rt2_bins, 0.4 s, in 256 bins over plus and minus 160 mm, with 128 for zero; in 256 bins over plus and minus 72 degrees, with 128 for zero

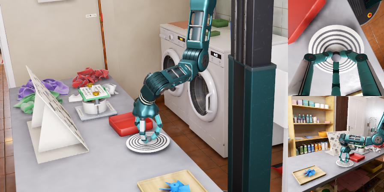R 382 166 852, 0 0 -100, -50 87 0, 25, tips 0 -20 152, 18 10 152, -18 11 152. Base. Camera 625 1483 1514, -17 -92 -35, -98 20 -7

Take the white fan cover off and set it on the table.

0 138 107 159 128 128 119 192 128 122 128 133 130 128 124 130 128 128 128 128
